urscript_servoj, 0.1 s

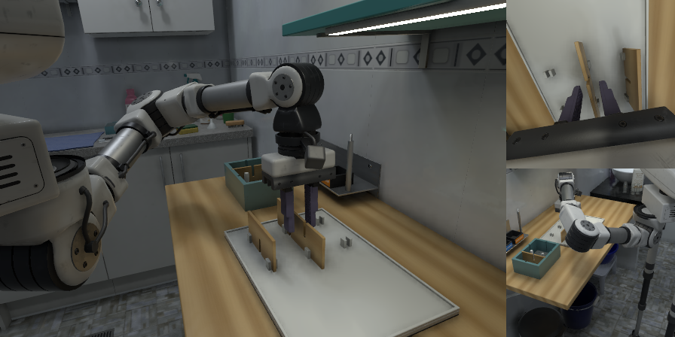R joints -33 106 69 123 63 95 28, 542 -207 56, -4 -5 -100, -84 54 0, 30. Torso joints 471. Camera 130 -430 317, 75 58 -33, 60 -80 -5
servoj([-0.5803, 1.8532, 1.2046, 2.1407, 1.0990, 1.6582, 0.4882])
rq_move(186)
set_torso([0.471])

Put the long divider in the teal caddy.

servoj([-0.5600, 1.8777, 1.2303, 2.1532, 1.1235, 1.6645, 0.4677])
rq_move(255)
